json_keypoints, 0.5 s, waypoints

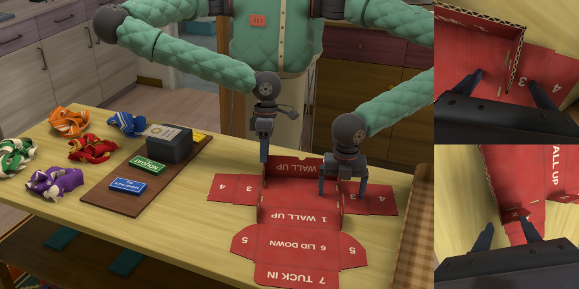R 688 50 78, 25 1 -97, 97 3 25, 56. L 757 280 15, 0 0 -100, -3 100 0, 100. Base. Camera 1838 184 825, -83 -20 -52, -21 98 -4
{"right": {"points": [657.1, 49.0, 194.2, 650.7, 49.3, 68.5, 724.5, 51.3, 87.9]}, "left": {"points": [757.1, 279.8, 134.6, 755.1, 339.9, 14.6, 758.7, 219.6, 14.7]}, "base": [0.0, 0.0, 0.000]}

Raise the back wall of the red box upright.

{"right": {"points": [713.7, 91.5, 176.8, 662.7, 98.6, 50.4, 790.6, 80.5, 64.6]}, "left": {"points": [757.4, 280.7, 118.1, 755.7, 340.9, -1.9, 759.4, 220.5, -1.9]}, "base": [0.0, -0.1, -0.001]}
